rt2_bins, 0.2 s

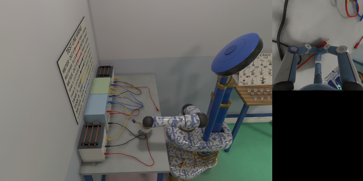R 423 157 13, 8 -51 -86, -79 -55 25, 1, tips 0 -8 133, 6 4 129, -7 6 133. Base. Camera 459 1096 1134, 1 -78 -63, -100 1 -3

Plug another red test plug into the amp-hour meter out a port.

0 128 128 137 128 128 128 255 128 127 129 128 128 128 127 128 128 128 128 128
